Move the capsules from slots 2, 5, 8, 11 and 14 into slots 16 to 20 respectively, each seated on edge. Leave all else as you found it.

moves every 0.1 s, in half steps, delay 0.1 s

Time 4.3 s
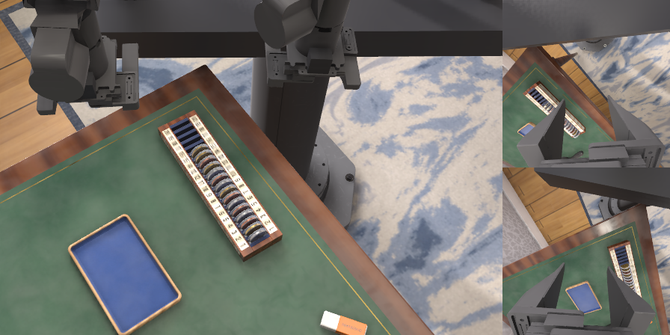C560 R452675385501600500600499504075 L529681395502600500600498501075

hold
L490506490499506506500
R497500501 L476514473497518514489
R493500501500502500500 L462518453492532523500
R490500501500504500500 L450520433484550532489
R486500501500506500500 L445520414474562538500
R483500502500508500500 L442512396465572542489
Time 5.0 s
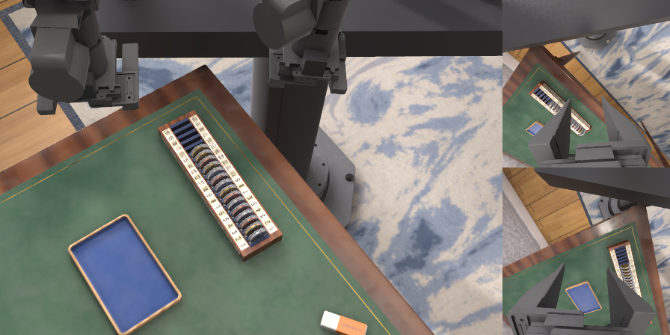C560 R452675385501600500600499504075 L527682393496600499600504493053

R480500503500510500500 L440504386458578543500
R478500502500510500500 L443498381452582540489
R477500503500512500500 L445498377447582537500
R475500504500512500500 L446500376443582532489
R475500504500512500500 L449504375441578527500
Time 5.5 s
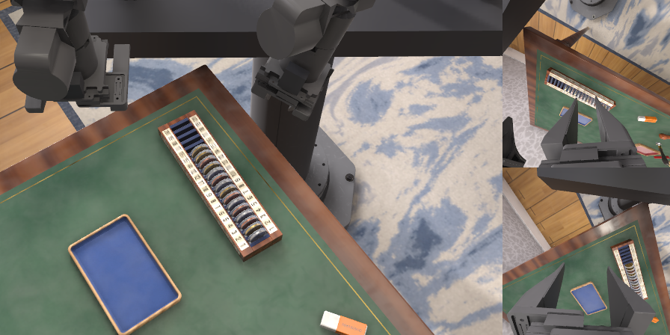C560 R448675385501600500600499499075 L519682377473595485587518455031

R474500506500512500500 L452512377440576521489
R475500507500512500500 L463516390447566516500
R475500507500512500500 L471518408455552511500
R478500506500512500500 L480516429466540508500
R480500507500512500500 L486514448475528507500
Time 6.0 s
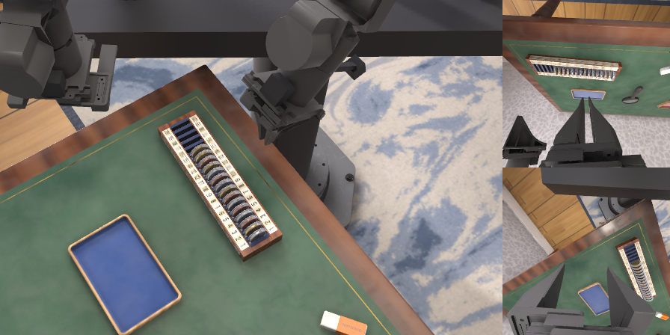C560 R444675386501600500600499493075 L513682360454585473563509423008

R483500506500510500500 L490516465484522505500
R484500507500510500500 L493520475
R486500508
R489500508500508500500 L500526488498508499500
hold
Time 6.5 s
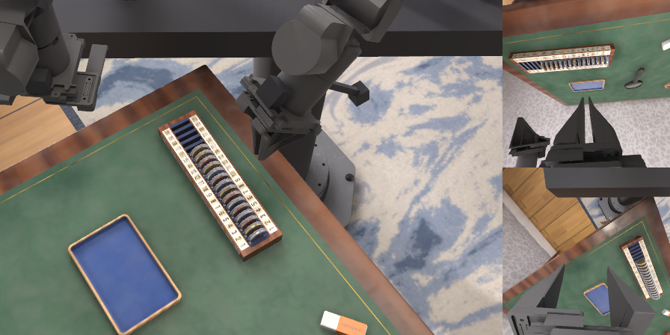C560 R441675386501600500599499488075 L511681354448580469554502416008

hold
L505528498502502497500
L514538508506502494500
L518544513507502492500
hold
L516542512508502493500
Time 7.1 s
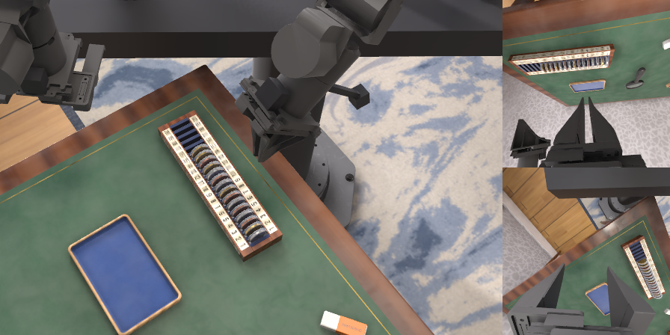C560 R440675387500600500599500486075 L511682354448580469552501415008

hold
L510530503505502496500
L505534487500500496500
L500540459495498497500
L496564429490498497500
R498500503 L494592400489496496500
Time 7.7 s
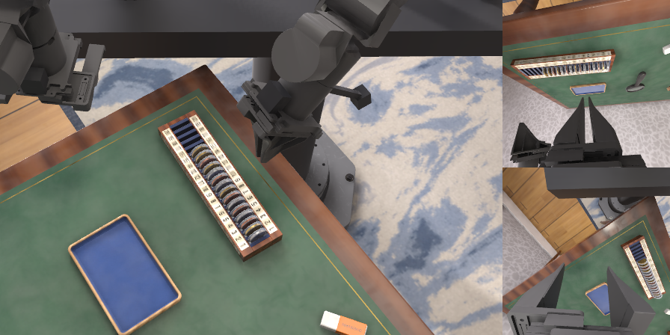C560 R440675387501600500599499486075 L512684355450581470552501415008

L491598394489498499500
L489592409494500503500
L488574436497502505500
L487550458
L483528470
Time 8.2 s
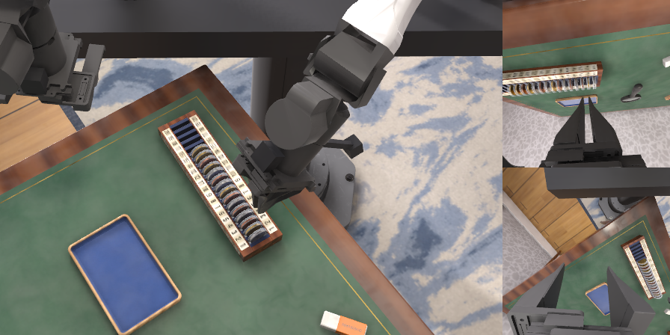C560 R440675387501600500599499486075 L511700342452582468554499416008

L480516475496506507500
L485512478
L489516482498504503500
hold
hold
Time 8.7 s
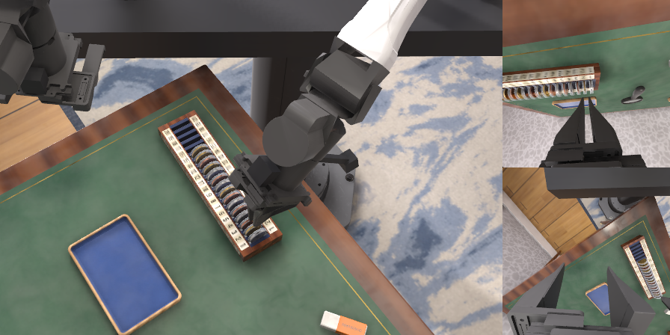C560 R440675387501600500599499487075 L509702339450581468553500415008

L504524497503502499500
L512530507506502497500
L515534511507502495500
L515534511
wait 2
L502534505505502498500
L492536502503502504500
L492538502
L494540503503504502500
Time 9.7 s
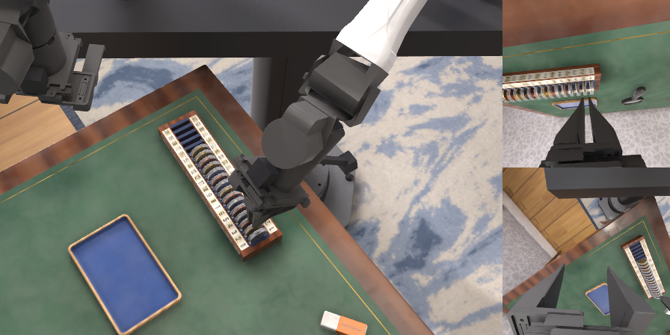C560 R440675387501600500599499488075 L509703339450581469553500415008

L497542505503504499500
L501544507504506497500
L502542508
L500534504501506498492
L493500496496504503500
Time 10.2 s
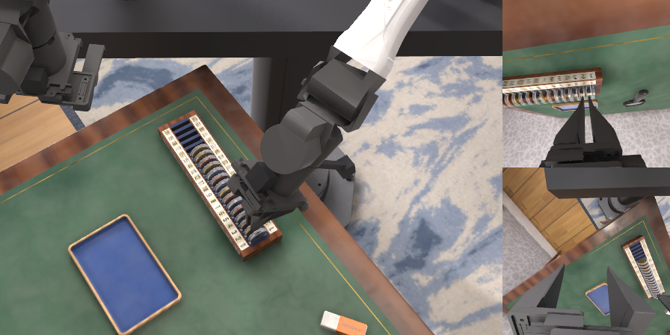C560 R440675387503600500600497492075 L509705339449581469553500415008

L485468487492504507500
L484462484
L485460482492504507500
hold
L486462485
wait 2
L480432482489502512500
L473404478484502516500
L473386475482502520500
L473376475480502519500
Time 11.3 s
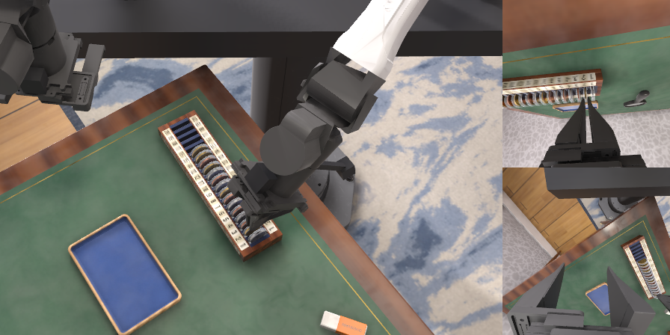C560 R440675387500600500599500484075 L508706340449580469552501415005

L476388482482498515500
L479416497485494510500
L471446518490490506500
L457468544494488503500
L437480579497488501500
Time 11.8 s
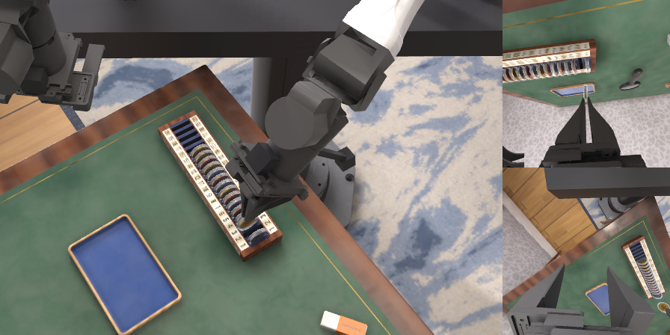C560 R440675387500600500599500485075 L506693337445575463553498415005

L418478605
L409470621
L410462624494494506500
L425456609493494508500
L441456588493494508500
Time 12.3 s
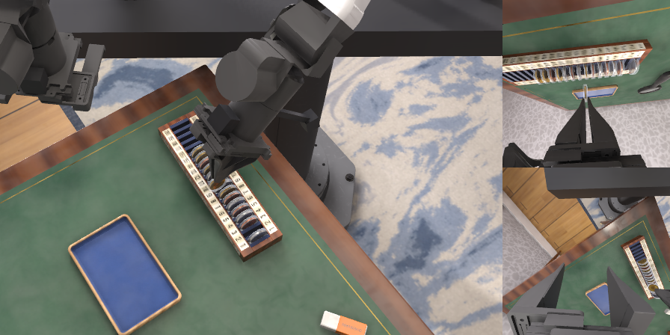C560 R440675387500600500599500485075 L494697356448578465553497415005

L458462562
L473474544495494504500
L493518533501494498500
L510558526506494490500
L515570522507494488500
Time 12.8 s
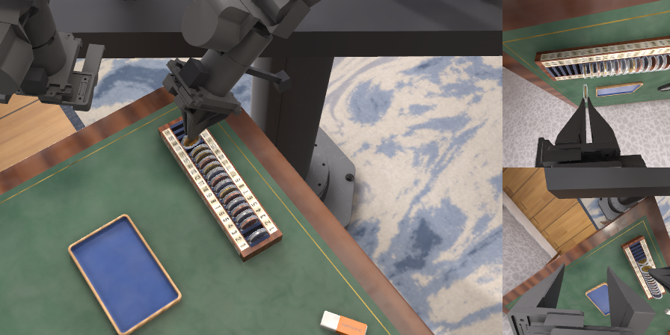C560 R440675387500600500599500485075 L487696371447577465552497415005

L516572520
L512568520
L512560520506498490500
hold
hold
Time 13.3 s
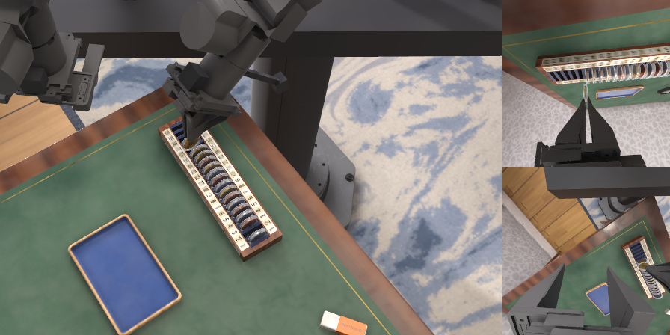C560 R440675387500600500599500485075 L486699372449578465553497416005

L515542518
L516532516506498490500
hold
hold
hold
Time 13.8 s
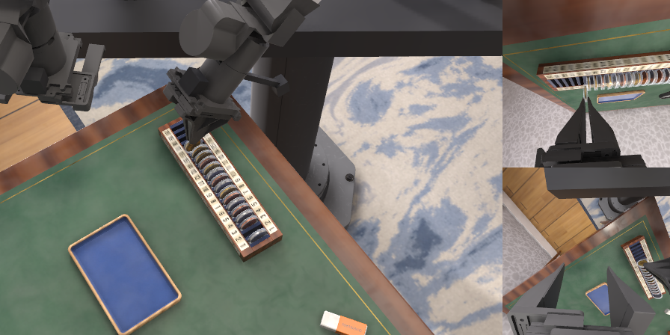C560 R440675387500600500599500485075 L487702372450579466553497415005

hold
L517534519509502492500
L521542523513504493500
L523544524514504492500
L523544524
hold
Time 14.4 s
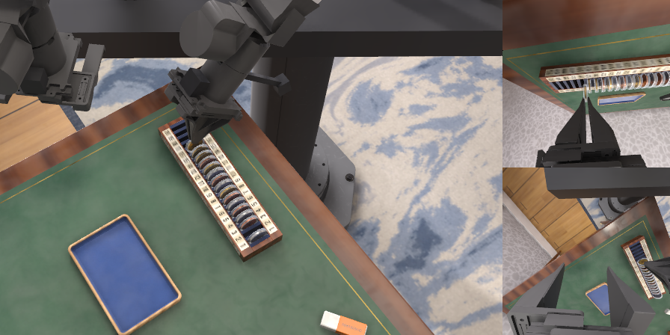C560 R440675387500600500599500485075 L488703373451581467553498415005

L518538521
L514536520510504494500
L511532518
hold
L511532518507504495500
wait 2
L492474498499502506500
L477426485491500516500
L469410482488502521500
L462412486490504522500
L469450494496504516500
L480502503502504505500
L487526507
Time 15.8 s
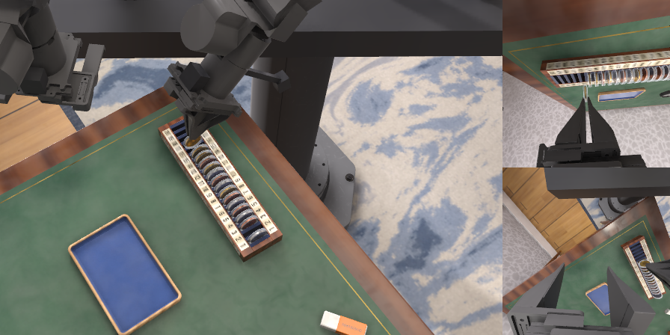C560 R440675387500600500599500485075 L486698373448578467553499415005

L490532506
L491532504503502499500
L494528503503502499500
L495522504504502497500
L497518505504502497500
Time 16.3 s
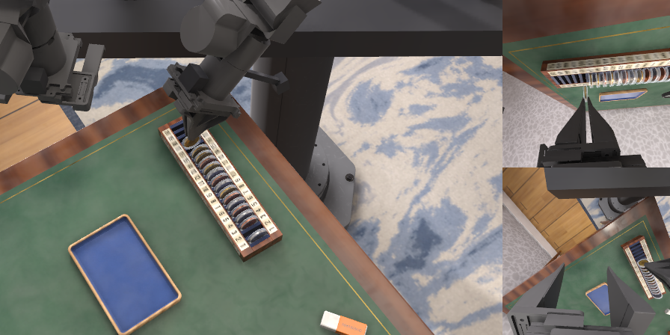C560 R440675387500600500599500485075 L486701373448579468552499414005

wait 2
L506530510506498494500
L514544512508496493500
L515548513509496492500
L515552513
L515556513510496490500
L515558513
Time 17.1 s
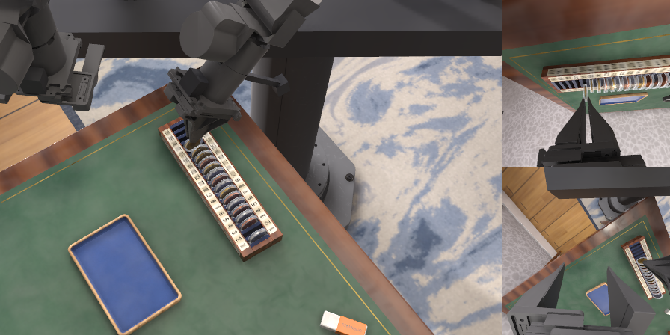C560 R440675387500600500599500485075 L487703374449580468552499415005

L515556513508498491500
L511546509
L496508500502498501500
L482478495498498508500
L481470494497498510500
L479470493
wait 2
L482472492495498509510
L482472492495498509505
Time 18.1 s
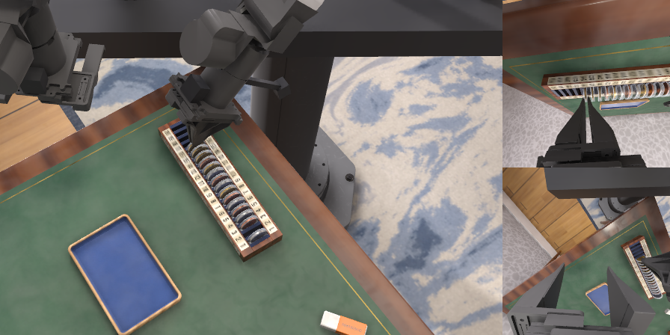C560 R440675387500600500599500485075 L487706374451581469553500415005

L481466489
L474438485492500514500
L468410480487500518500
L474400476488504516500
L484406471490506513500
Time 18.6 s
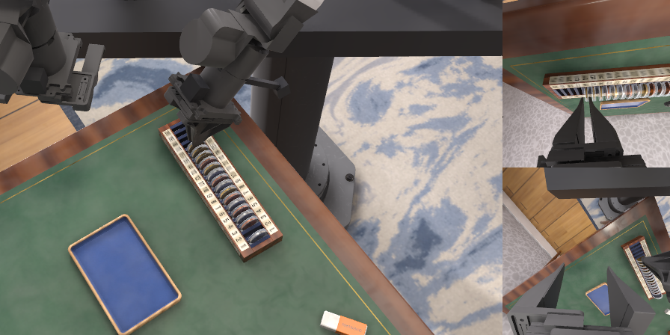C560 R440675387500600500599500485075 L487705374450581469553500415009

L506452460497508505500
L534508448506510494500
L564532415508508491500
L584536387
L587534379507504492500
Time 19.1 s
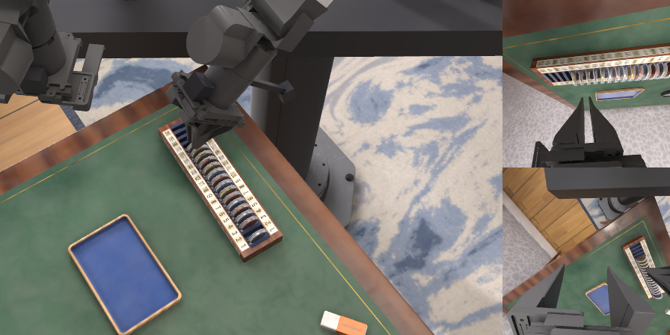C560 R440675387500600500599500485075 L489699366447579469551500414009

L580528394504502493500
L559520423
L538516453504506497500
L523518472504506497500
L515522486
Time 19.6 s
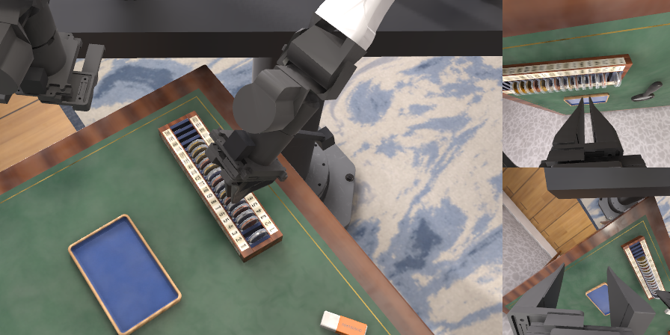C560 R440675387500600500599500485075 L502701348450580467554499416009

L513528493506506497500
L511530497507504495500
L512530495
L510528494
hold
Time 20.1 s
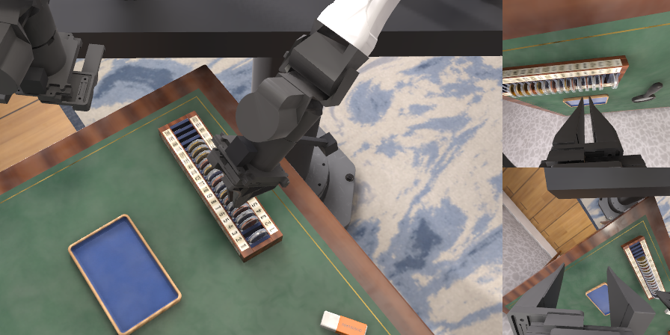C560 R440675387500600500599500485075 L503702346450581469553500415009

L508522498
L508526502
L511530504505502496500
L510532506
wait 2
L511534504504500493500
L511536504503496490500
L513538505
L512538507
L512538507
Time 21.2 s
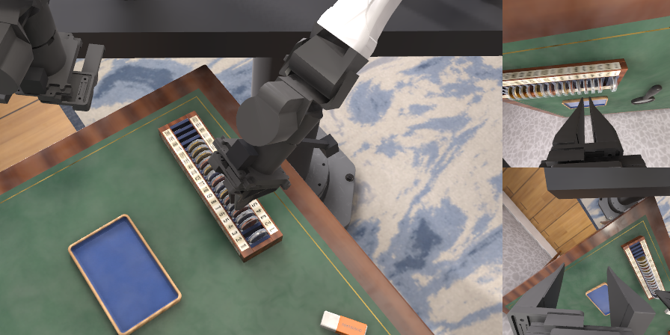C560 R440675387500600500599500485075 L503703346451581469553500415009

L511538509505498491500
L514544512
L515550513508498491500
L515550513
L513542510507498492490
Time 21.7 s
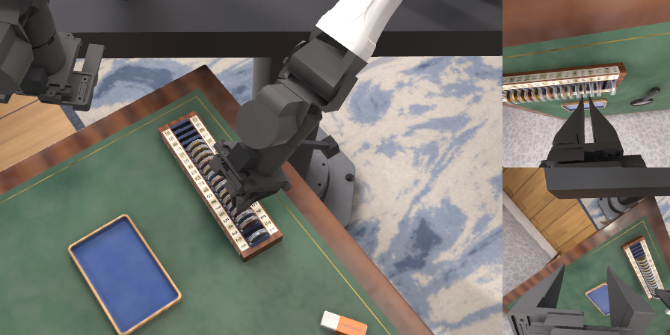C560 R440675387500600500599500485075 L504704346452582469554499416009

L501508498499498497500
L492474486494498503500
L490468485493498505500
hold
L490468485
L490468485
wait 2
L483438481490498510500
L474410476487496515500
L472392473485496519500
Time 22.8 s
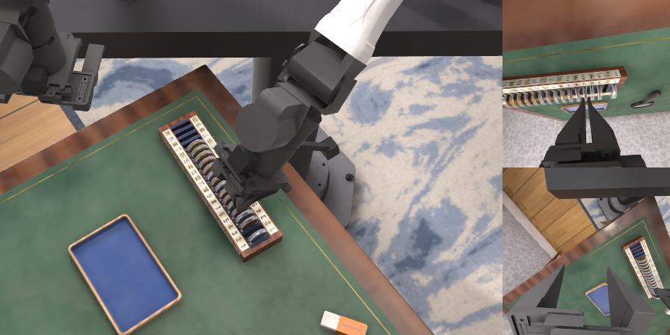C560 R440675387500600500599500485075 L504706346453582469554499416005

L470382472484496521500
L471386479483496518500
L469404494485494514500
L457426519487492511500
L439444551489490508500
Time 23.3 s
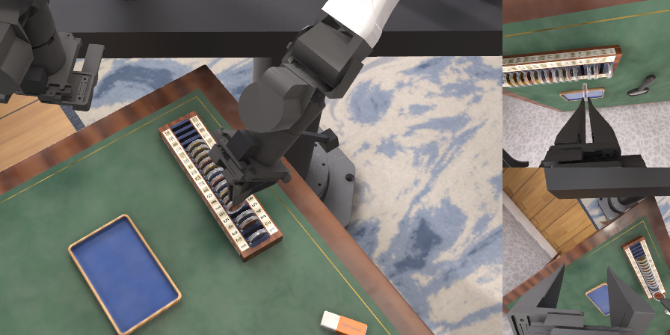C560 R440675387500600500599500485075 L502696345449578465555498416005

L413456593491492508500
L398464628
L404466634493498508500
L422466619495498509500
L448464583495496509500
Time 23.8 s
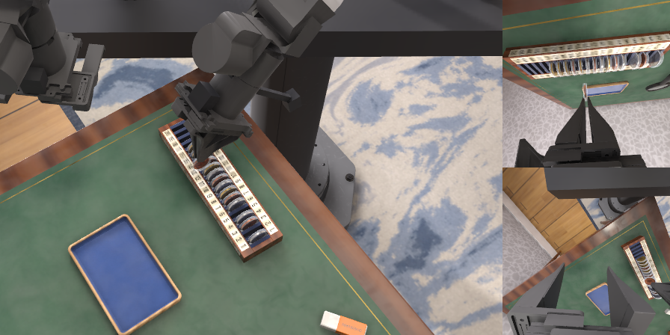C560 R440675387500600500599500485075 L488695364448578464554497416005

L471472552494494506500
L492514535498494499500
L509556528503494490500
L514566524504496489500
L513566521506496490500
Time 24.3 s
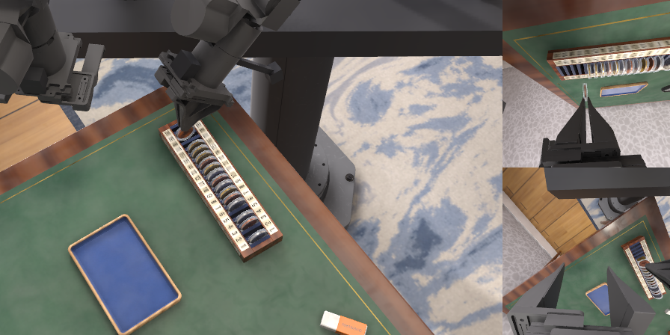C560 R440675387500600500599500485075 L484696375449578465553496415005

L509562521
L508556518
hold
hold
L502528508502498497500
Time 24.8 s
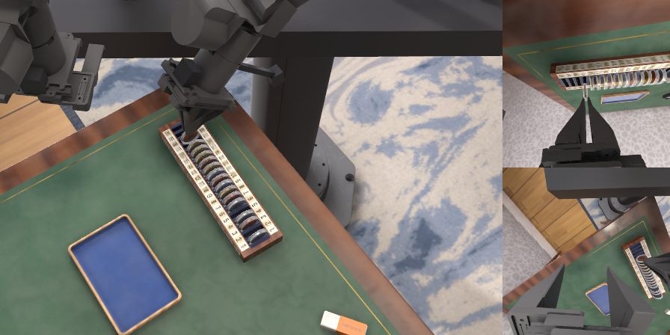C560 R440675387500600500599500485075 L485701376451580466553496415005

L502526508503498495500
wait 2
L508528507501502494500
L511530504502504492500
L511530504
L511532504
L512536507502504492500
L511542509503504490500
L516550509
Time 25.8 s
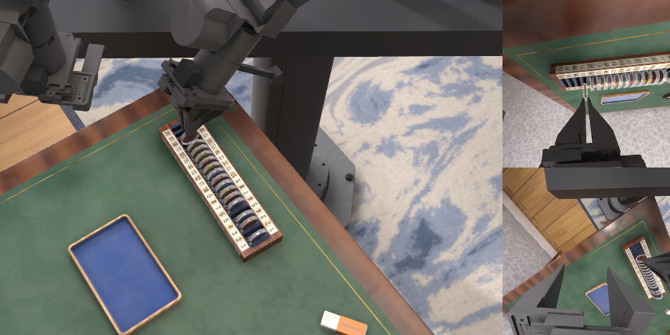C560 R440675387500600500599500485075 L485701376451580466553496415005

L518558508504504489500
L518556508504504489500
L514546508
L500508500499502497500
L486472492494502506500
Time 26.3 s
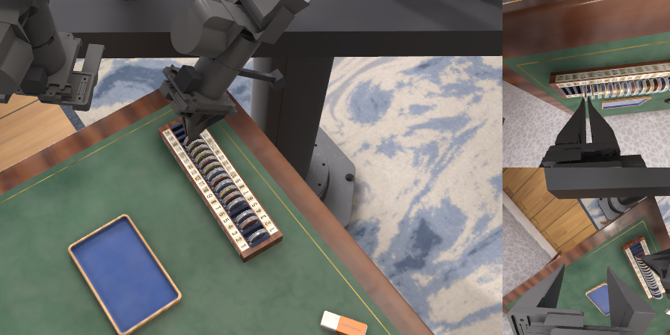C560 R440675387500600500599500485075 L486705376453582467552496415005

L484464488
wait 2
L485466489494502506510
L487468490494502506505
L484464491
L477438487491502511500
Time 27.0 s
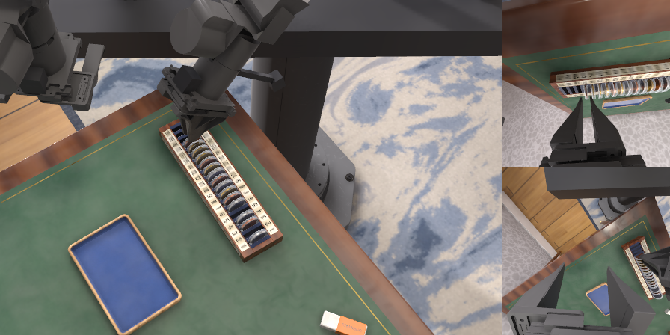C560 R440675387500600500599500485075 L486705376453582467552496415009

L470412483490500517500
L475406479490502517500
L485412473492506514500
L508456465499508506500
L532508456506510497500
